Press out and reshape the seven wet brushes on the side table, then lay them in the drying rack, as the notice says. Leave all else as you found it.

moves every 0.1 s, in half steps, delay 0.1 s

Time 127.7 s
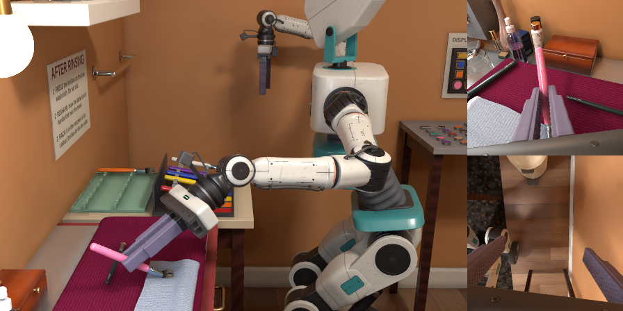C517 R531595783500600500517500598128e602546799 L451620479426553458451500587013e571591533

hold
hold
L500486500
L501476497
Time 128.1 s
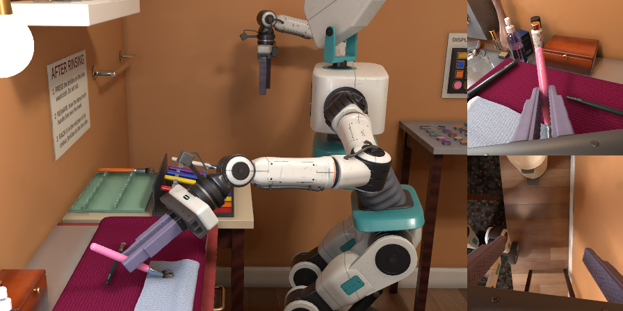C517 R531595783500600500517500598128e602546799 L451620479426553458451500587013e571591533

L501482493
L503496488
L500508491
L497516495
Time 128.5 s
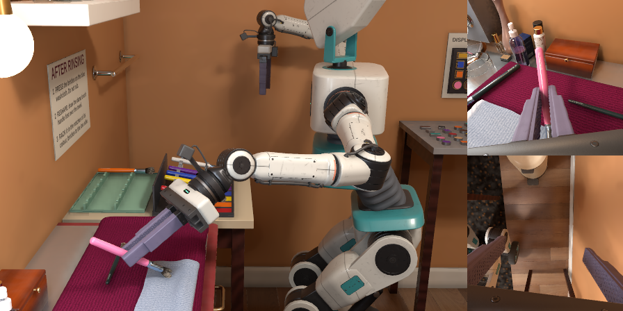C517 R531595783500600500517500598128e602546799 L452617477426553458451500587013e571590533

hold
hold
hold
hold
